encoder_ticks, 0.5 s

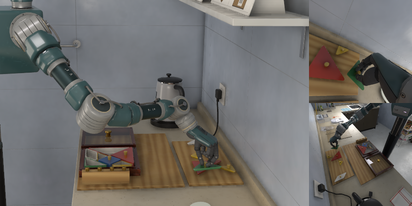R joints 31 43 -38 79 19 -64 61, 614 -356 75, 1 -1 -100, 83 -56 2, 5, tips 14 35 125, 24 56 126, 6 55 125, -10 42 56, -22 41 51. Torso joints 816. Base. Camera -150 -1790 744, 35 90 -27, 93 -36 2
2401,2539,1619,2949,2260,1315,2738,5,14,35,125,24,56,126,6,55,125,-10,42,56,-22,41,51,816,0,0,2048

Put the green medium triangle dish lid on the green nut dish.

2258,2739,1582,3221,2387,1488,2555,0,16,48,121,22,48,123,6,50,123,-10,42,56,-21,41,51,817,0,0,2048
